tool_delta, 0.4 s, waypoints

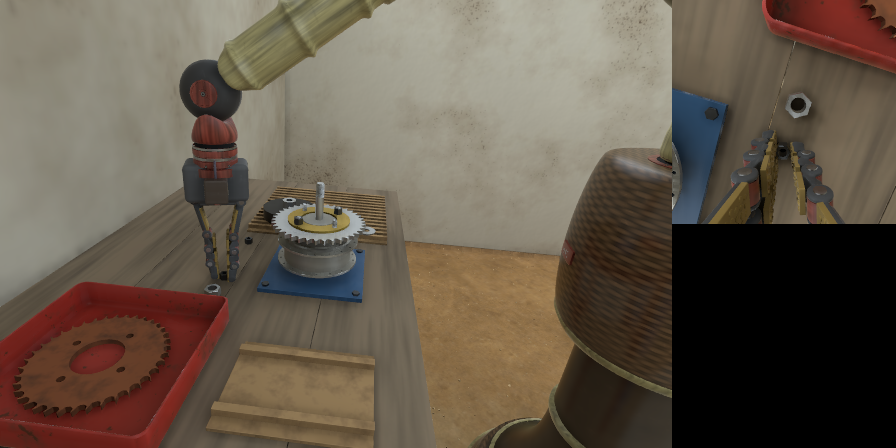R -169 332 556, 0 100 0, -97 0 -24, 13. Camera 356, 2 40 92, 100 -6 0

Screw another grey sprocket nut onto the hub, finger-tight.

R505477397501500467496
